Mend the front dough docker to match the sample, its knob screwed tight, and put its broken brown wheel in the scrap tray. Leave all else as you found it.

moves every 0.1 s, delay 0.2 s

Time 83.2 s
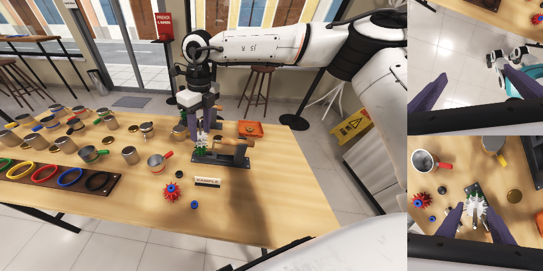C542 R496583339500600500569500573053e567512316 L399520244500600500595500532128e403479173 E481542

hold
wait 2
R500492500
R500483500
R499472500
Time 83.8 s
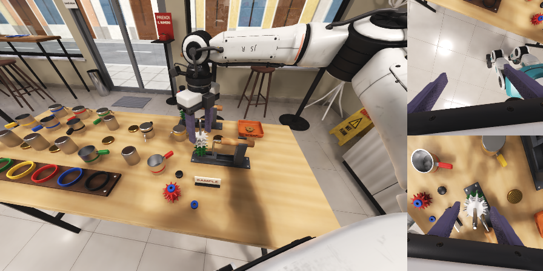C542 R496581339500600500569500573067e567511316 L399520244500600500595500532128e403479173 E481542

R500465500
R500464500
R500467500
R499473496
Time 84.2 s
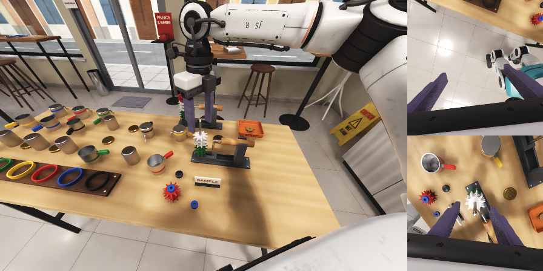C542 R496569340500600500569500573067e567507314 L399520244500600500595500532128e403479173 E481542

R499479491
R499488484
R498496477
R497500468e506492494
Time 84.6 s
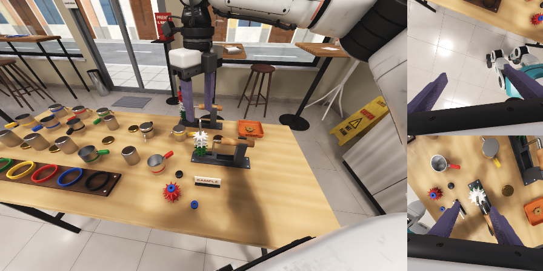C542 R496558337500600500569500573067e566503312 L399520244500600500595500532128e403479173 E481542

R496503459e506491494
R495507451e505493495
R495512447500500500493e502494496
R495522449e498496498
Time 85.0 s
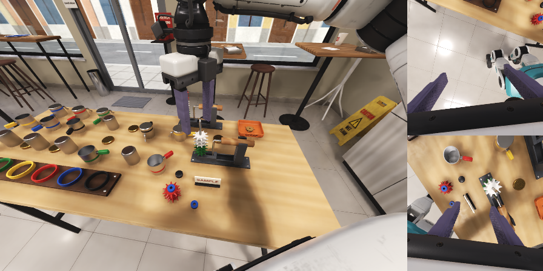C542 R494559321500600500569500573067e568499310 L399520244500600500595500532128e403479174 E481542

R495532453499500500485
R496542462
R497550473499500500476
R498554483
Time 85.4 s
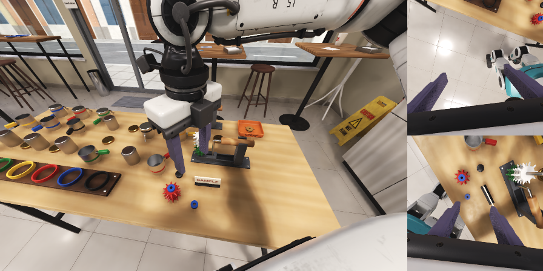C542 R492573297500600501569499573053e566498310 L399520244500600500595500532128e403479174 E481542

R499554491499500501495
R500549496
R501541499e491515507
R500529501
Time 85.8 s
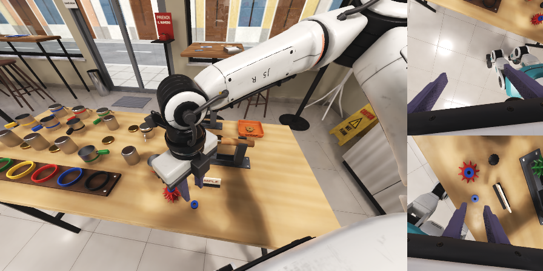C542 R492596292500600500569500573038e560507315 L399520244500600500595500532128e403479173 E481542

R500518501
R500508500
R500502500
hold
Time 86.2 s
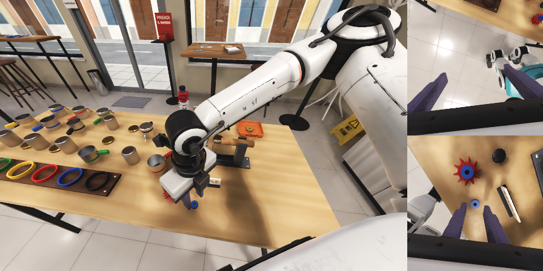C542 R492606292500600499569500573038e558511316 L399520244500600500595500532128e403479173 E481542

hold
R500508500
R500517500
R499520500
R500517500
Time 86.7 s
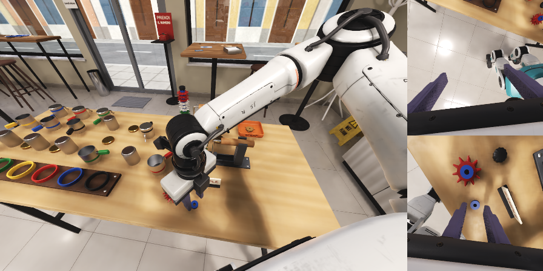C542 R492609292500600500569500573038e557513317 L399520244500600500595500532128e403479173 E481542

R500510500
hold
R500500500
R500500500500500500479
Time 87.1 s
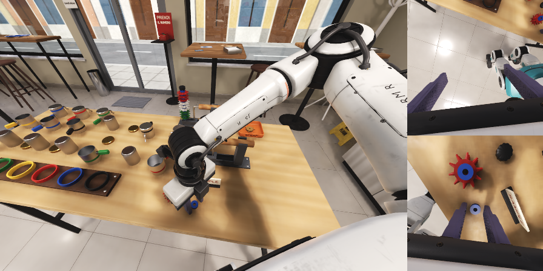C542 R492614292500600500569500573038e555515318 L399520244500600500595500532128e403479173 E481542

hold
hold
hold
hold
hold
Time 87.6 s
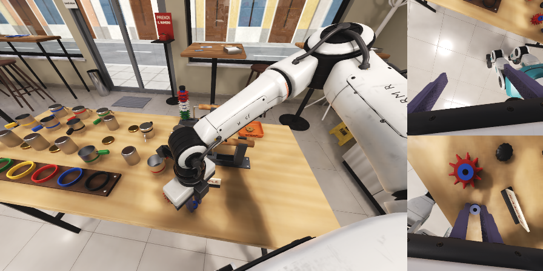C542 R492614292500600500569500573023e555515318 L399520244500600500595500532128e403479173 E481542

R500500500500500500492
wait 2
R500491500
R500481500
R500469500
R500461500
R500455500
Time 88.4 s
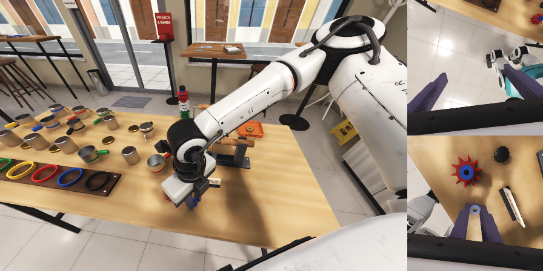C542 R492606292500600500569500573023e558512317 L399520244500600500595500532128e403479173 E481542

R500452500e510476489
R501447504
R501442509
R502444519
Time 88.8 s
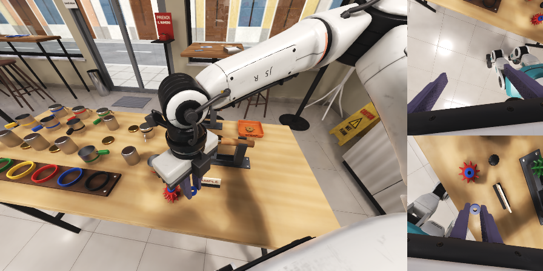C542 R492587293499600500569500573023e562504313 L399520244500600500595500532128e403479173 E481542

R503449530
R504460542
R505471551
R506484557
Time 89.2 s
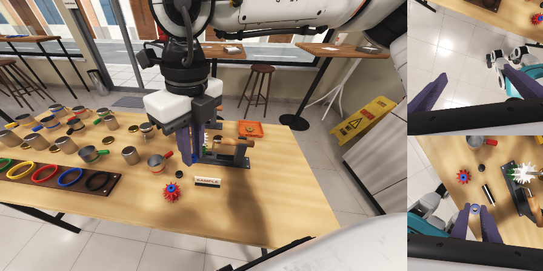C542 R493563303499600499569501573023e568497309 L399520244500600500595500532128e403479173 E481542

R506493558e497505503
R505499551
R504501541
R502505530
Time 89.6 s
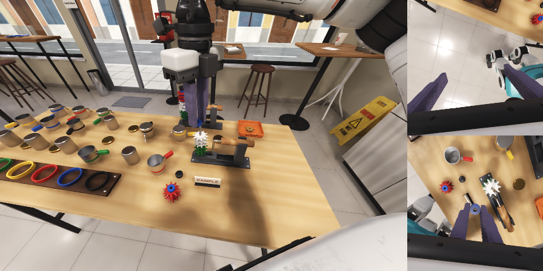C542 R495556327500600498569502573023e568499310 L399520244500600500595500532128e403479173 E481542

R502508520
R501511511
R500513504
R500509501501500500500
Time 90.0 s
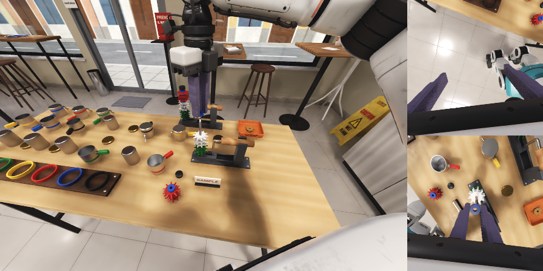C542 R496559339500600499569501573023e566502312 L399520244500600500595500532128e403479173 E481542

R500503500
hold
hold
hold
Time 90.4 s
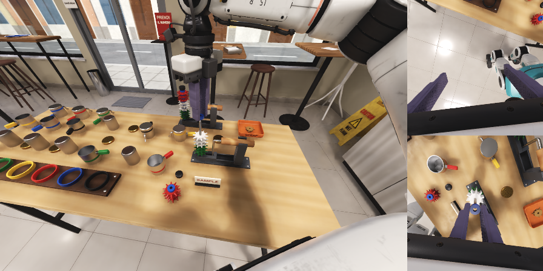C542 R496562339500600500569500573023e566504313 L399520244500600500595500532128e403479173 E481542

R500502500
R500505500
R500506500
R499506500
R499506500
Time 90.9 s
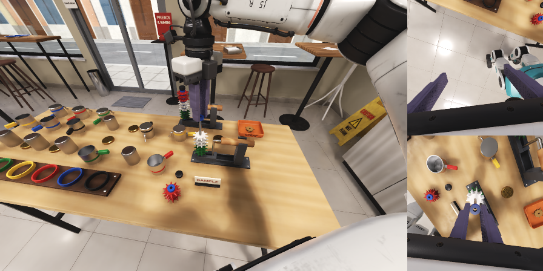C542 R496563339500600500569500573023e566504313 L399520244500600500595500532128e403479173 E481542

R500505500
R500505500
R500505500
R500503500
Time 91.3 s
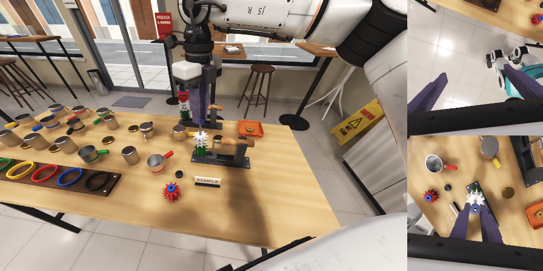C542 R496565339500600500569500573023e566505313 L399520244500600500595500532128e403479173 E481542

hold
hold
R500507500
R500516500
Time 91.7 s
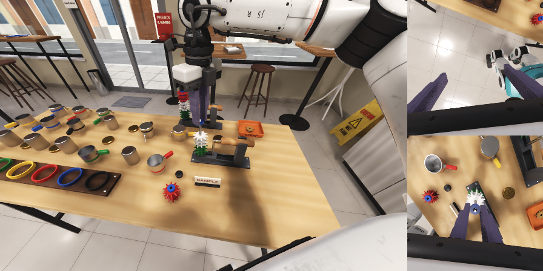C542 R496567339500600500569500573023e567505314 L399520244500600500595500532128e403479173 E481542

R500523500
R500526500
R500522500
R500516500500500500513
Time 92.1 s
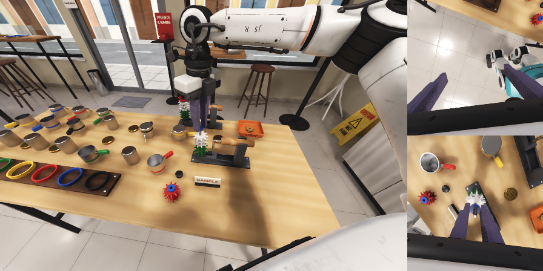C542 R496574339500600500569500573023e567508315 L399520244500600500595500532128e403479173 E481542

R500509500
hold
hold
hold
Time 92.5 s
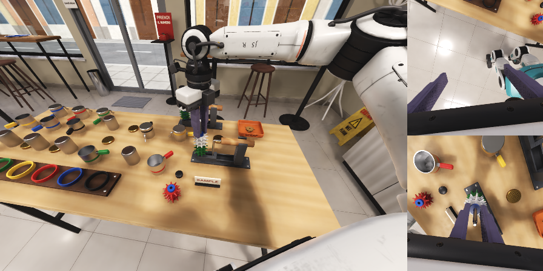C542 R496580339500600500569500573023e567511316 L399520244500600500595500532128e403479173 E481542

hold
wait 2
R500492500
R500483500
R500472500
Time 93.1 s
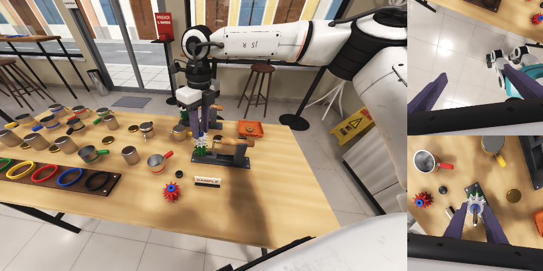C542 R496579339500600500569500573036e568511316 L399520244500600500595500532128e403479173 E481542

R500465500e496483493
R500466499
R499471498
R496477495
